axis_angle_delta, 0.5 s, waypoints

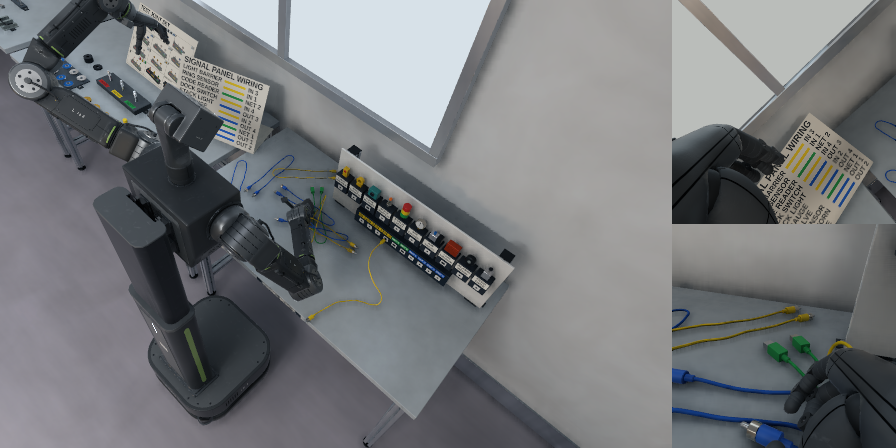R 511 -3 22, 10 58 -81, 99 -11 4, 14, tips 14 21 90, 14 58 91, 5 36 63, -9 33 56, -18 33 50. L 289 445 587, 0 0 -100, -100 0 0, 81, tips 13 10 103, 18 -89 104, 3 -90 105, -11 -90 102, -24 -88 86. Base. Camera -333 -715 1390, 52 32 -79, 65 -75 13

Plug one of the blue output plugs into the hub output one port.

right position: 0.0 1.5 -2.2; rotation: -0.01 -0.34 -0.94 1.6; gripper: 1.4; thumb: 0.0 -0.1 0.0; index: 0.0 0.0 0.1; middle: 0.0 0.0 0.0; ring: 0.1 0.0 0.0; little: 0.0 0.0 -0.1
left position: 0.0 0.0 0.0
base: 0.0 0.0 0.0
